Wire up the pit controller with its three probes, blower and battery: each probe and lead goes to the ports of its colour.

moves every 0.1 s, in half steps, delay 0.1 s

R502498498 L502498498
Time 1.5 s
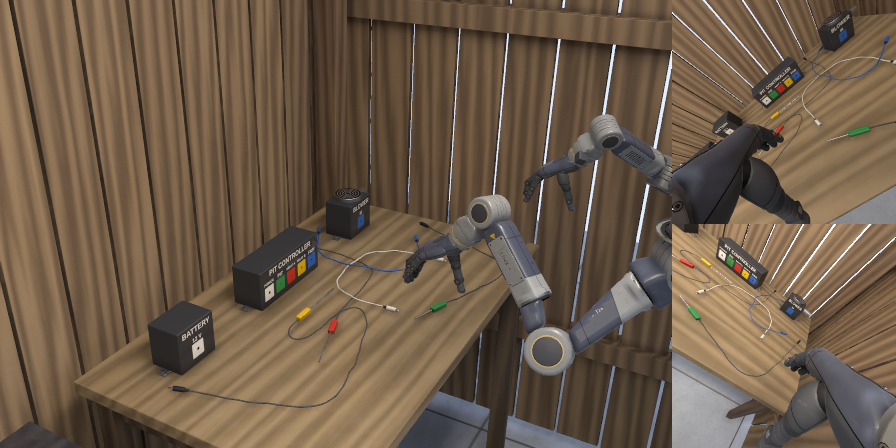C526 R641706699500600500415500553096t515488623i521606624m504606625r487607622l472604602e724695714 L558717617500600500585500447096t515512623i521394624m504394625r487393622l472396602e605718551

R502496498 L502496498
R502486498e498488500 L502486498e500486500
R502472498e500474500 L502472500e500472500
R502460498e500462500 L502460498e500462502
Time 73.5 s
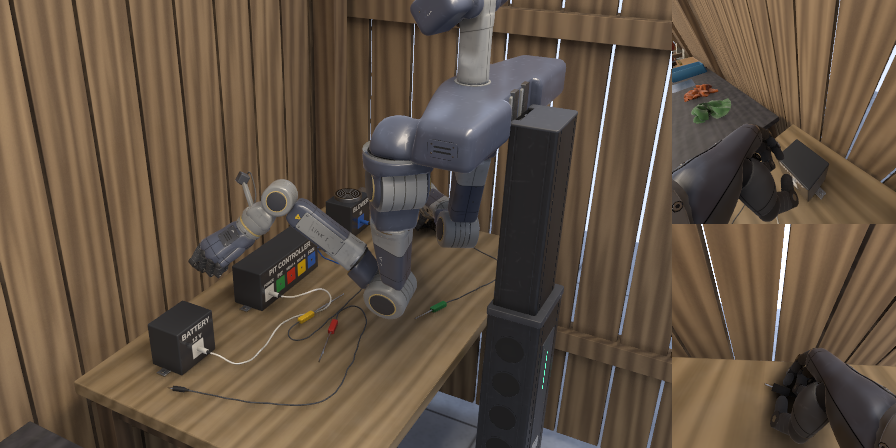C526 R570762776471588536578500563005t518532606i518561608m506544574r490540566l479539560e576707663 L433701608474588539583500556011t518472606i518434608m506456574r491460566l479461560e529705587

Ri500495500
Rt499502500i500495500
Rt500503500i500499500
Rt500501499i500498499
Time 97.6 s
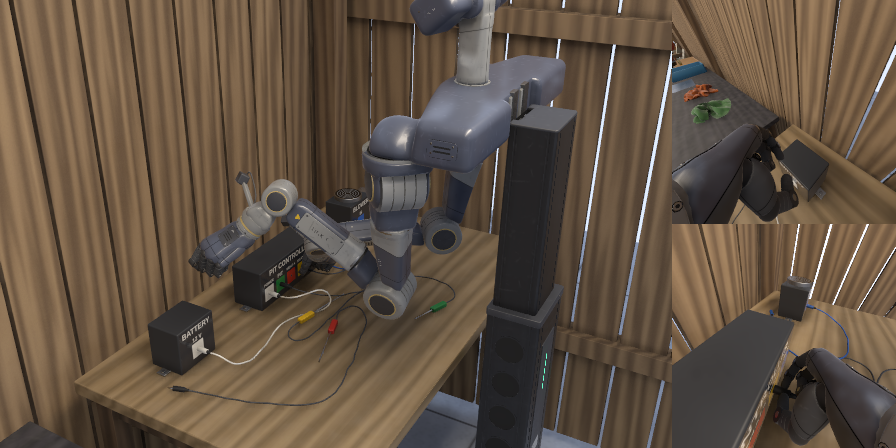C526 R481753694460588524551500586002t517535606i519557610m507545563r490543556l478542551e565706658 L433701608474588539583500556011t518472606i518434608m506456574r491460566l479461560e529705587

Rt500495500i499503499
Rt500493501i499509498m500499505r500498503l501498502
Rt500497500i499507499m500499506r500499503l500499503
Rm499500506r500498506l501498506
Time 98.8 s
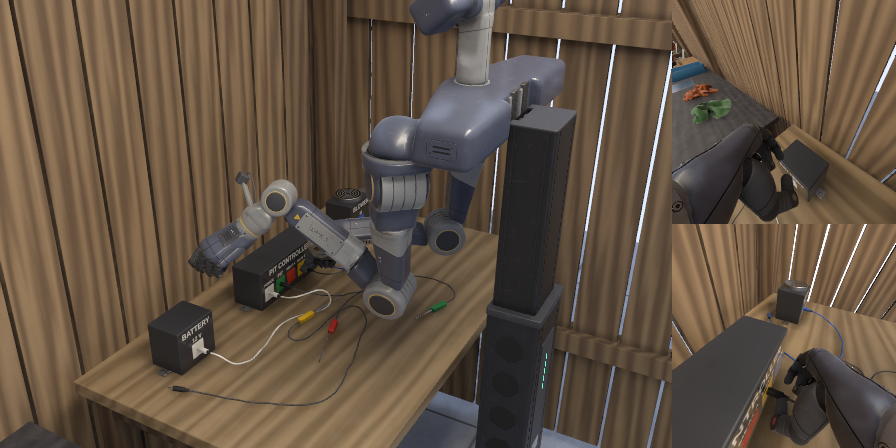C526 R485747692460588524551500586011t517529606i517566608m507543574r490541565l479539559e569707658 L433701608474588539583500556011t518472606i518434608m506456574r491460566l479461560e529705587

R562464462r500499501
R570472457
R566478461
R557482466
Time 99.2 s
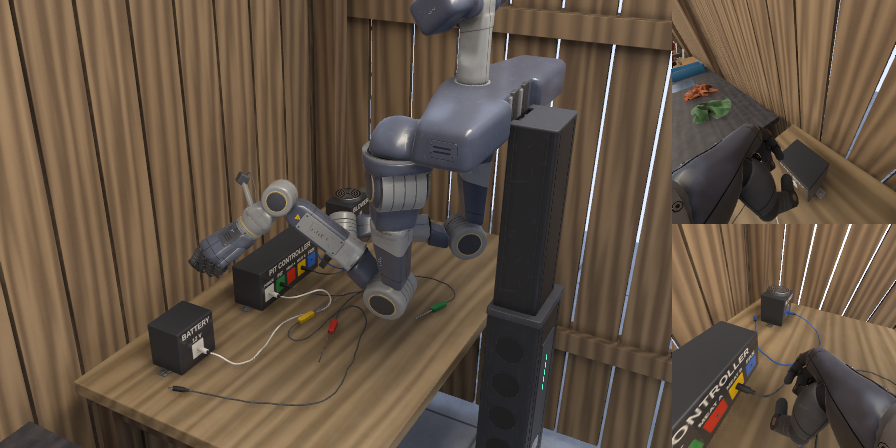C526 R498741684460588524551500586011t517529606i517566608m507543574r490540566l479539559e579708656 L433701608474588539583500556011t518472606i518434608m506456574r491460566l479461560e529705587

R544486474
R532490481
R517494488
hold
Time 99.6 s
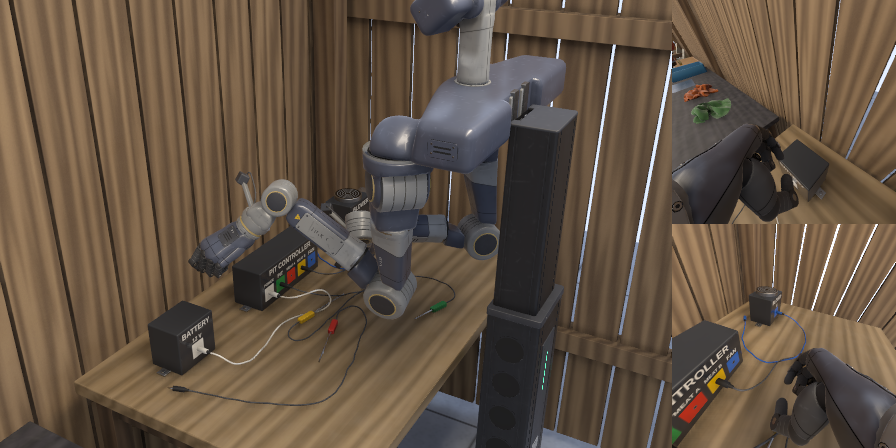C526 R506738679460588524551500586011t517529606i517566608m507543574r490540566l479539559e588708655 L433701608474588539583500556011t518472606i518434608m506456574r491460566l479461560e529705587

hold
hold
B500497500
B501488500
B503476500
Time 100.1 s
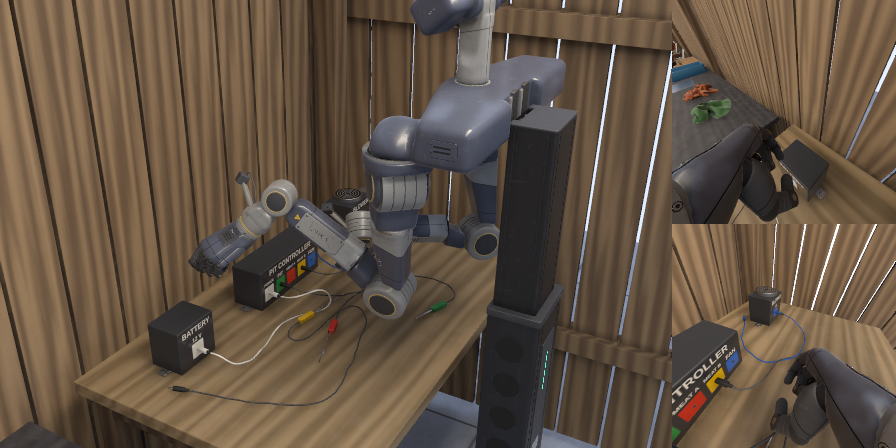C526 R506738679460588524551500586011t517529606i517566608m507543574r490540566l479539559e588708655 L433701608474588539583500556011t518472606i518434608m506456574r491460566l479461560e529705588

B505464500
B506454500
B506446500
B507442500
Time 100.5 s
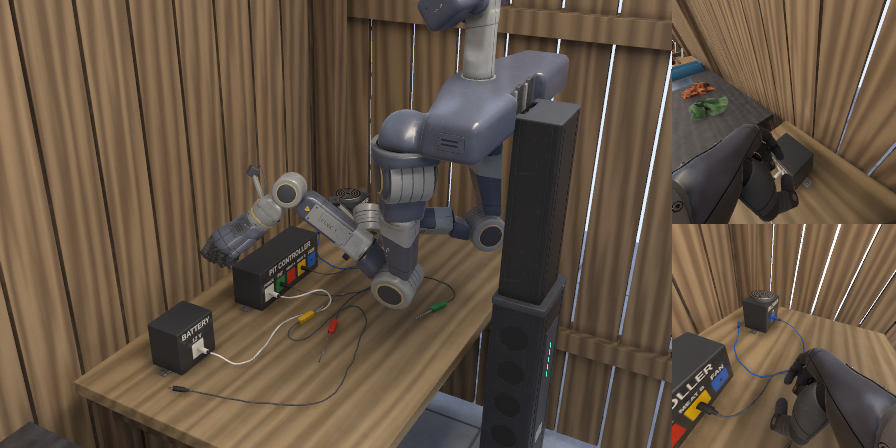C526 R513738695460588524551500586011t517529606i517566608m507543574r490540566l479539559e597708674 L441701625474588539583500556011t518472606i518434608m506456574r491460566l479461560e538705607

B507441500
B507442500
B506446500
R502498498 B506453500
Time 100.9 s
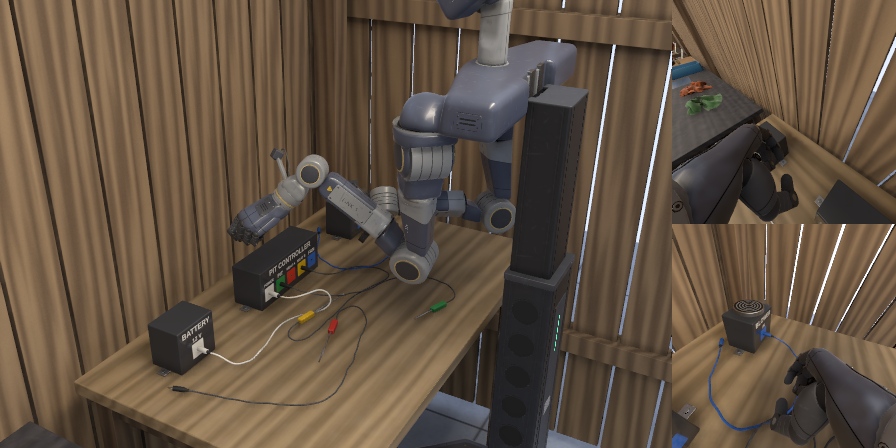C526 R523738717460588524551500586011t517529606i517566608m507543574r490540566l479539559e605708693 L451701646474588539583500556011t518472606i518434608m506456574r491460566l479461560e546705625

B505462500
B503473500
B501485500
hold
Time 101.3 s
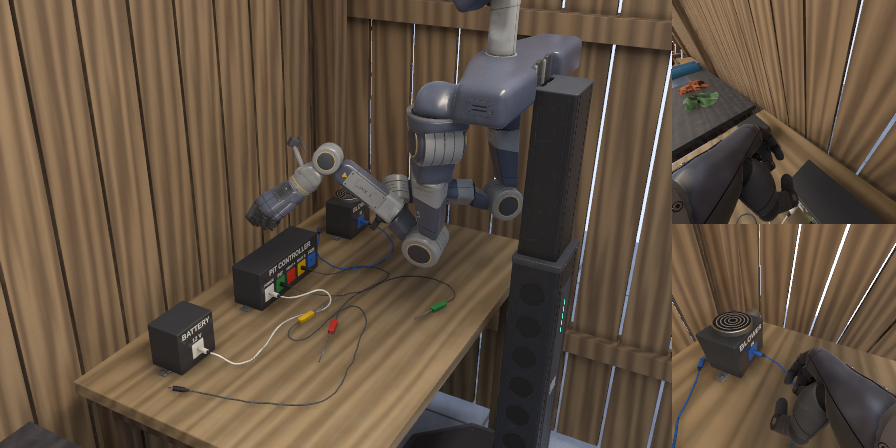C526 R531738733460588523551500586011t517529606i517566608m507543574r490540566l479539559e612708709 L458701663473588538583501556011t518472606i518434608m506456574r491460566l479461560e554705641

hold
hold
hold
hold
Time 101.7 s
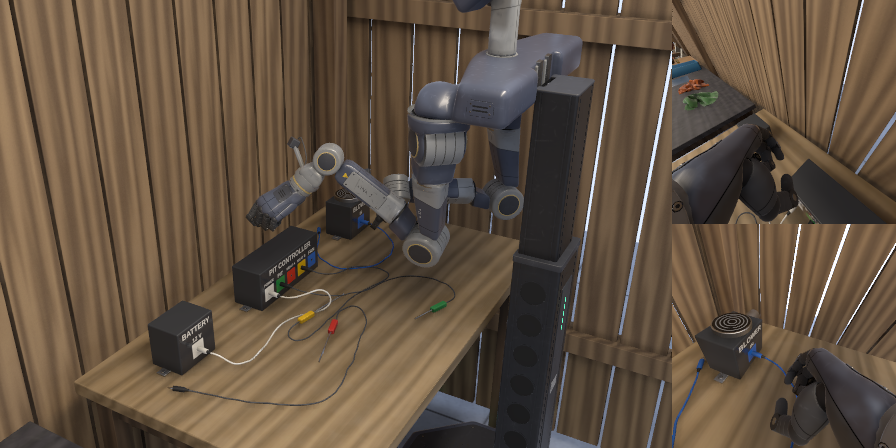C526 R531738733460588524551500586011t517529606i517566608m507543574r490540566l479539559e613708709 L458701662474588539583500556011t518472606i518434608m506456574r491460566l479461560e554705642

hold
hold
hold
hold
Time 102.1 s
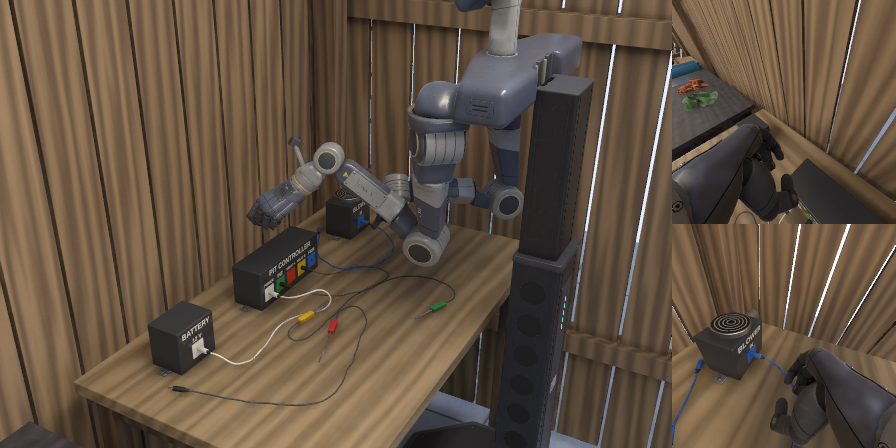C526 R531738734460588524551500586011t517529606i517566608m507543574r490540566l479539559e613708710 L458701663474588539583500556011t518472606i518434608m506456574r491460566l479461560e554705642

R508494515500504500500 L494510480500496500500
R518488534500506500500 L486522461500490500500
R523482550500508500500 L478534444500486500500
R528478560500512500500 L473540430500482500500
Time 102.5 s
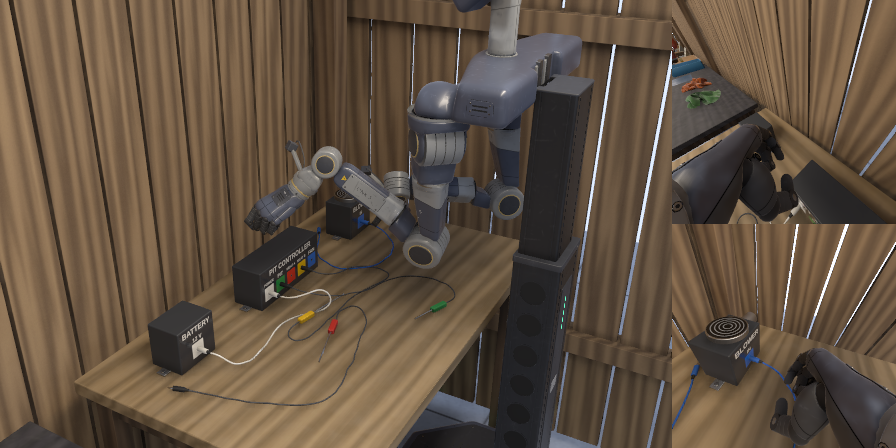C526 R533737739461589525554500584011t517529606i517566608m507543574r490540566l479539559e615708709 L456704657472588537580500560011t518472606i518434608m506456574r491460566l479461560e554706638

R531474567502514500500 L470542421500480500500
R531474569502514500500 L468544417500480500500
R530478563500512500500 L466544417500478502500
R526480556500510502500 L468544417500478502500
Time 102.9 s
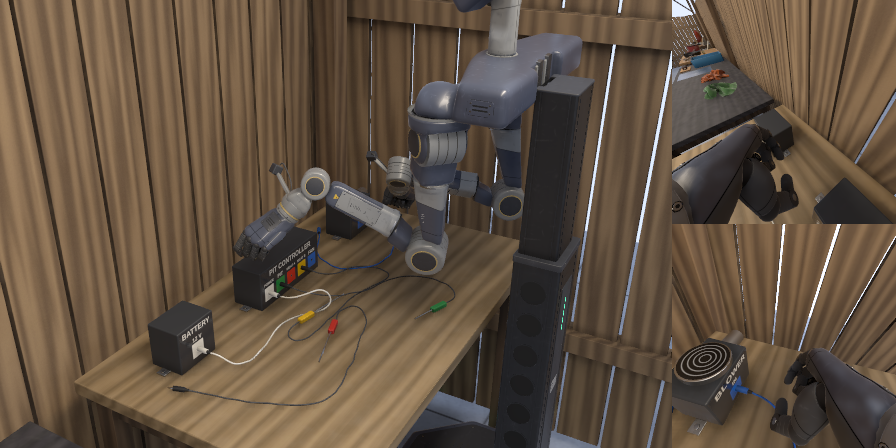C526 R539732752463588529561500579011t517529606i517566608m507543574r490540566l479539559e616708708 L449713642468589534572499570011t518472606i518434608m506456574r491460566l479461560e554706635

R521484544502508502500 L468542417500478500500
R515488531502506500500 L468542417500478500500
R508494515 L468542417498480502500e472492525
L466542417498480502500e465488528
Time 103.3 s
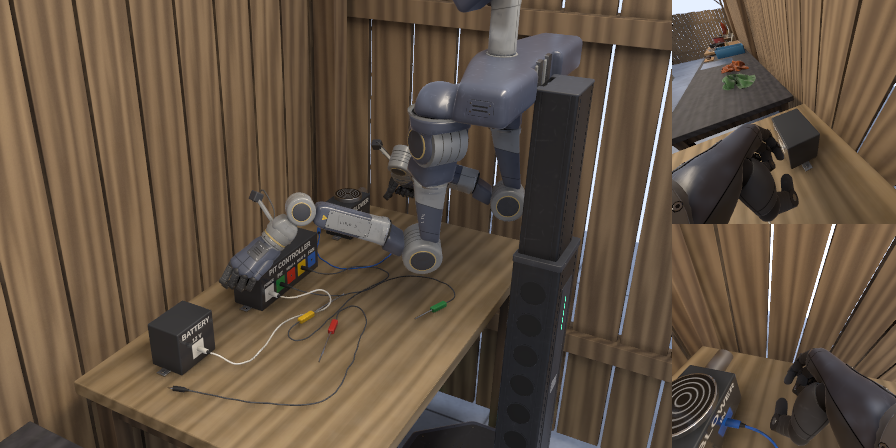C526 R544729762465588531566500575011t517529606i517566608m507543574r490540566l479539559e616708707 L441723624463588528559499581011t518472606i518434608m506456574r491460566l479461560e550706637

R502498500 L466544419500478500500
L468544417500478500500
L468542417500478500500
L466542419498478500500
